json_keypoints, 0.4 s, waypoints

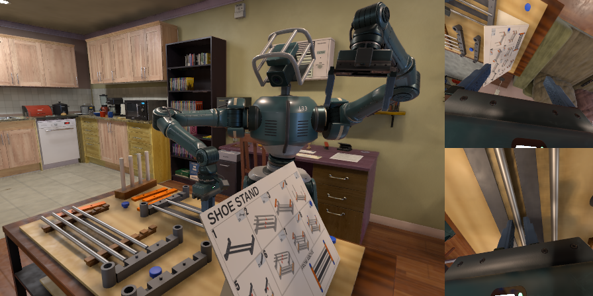R 394 -284 33, 0 0 -100, 87 -49 0, 20. L 557 100 420, 29 -18 -94, 35 93 -7, 110. Base. Camera 1194 -138 436, -97 -12 -20, -12 99 0
{"right": {"points": [393.9, -284.3, 152.5, 376.5, -274.5, 32.5, 411.4, -293.9, 32.5]}, "left": {"points": [522.8, 121.2, 533.3, 580.2, 160.3, 415.8, 534.5, 39.0, 425.0]}, "base": [0.0, 0.0, 0.000]}

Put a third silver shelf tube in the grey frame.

{"right": {"points": [394.0, -284.3, 159.6, 375.1, -273.8, 39.6, 412.7, -294.6, 39.6]}, "base": [0.0, 0.1, 0.000]}
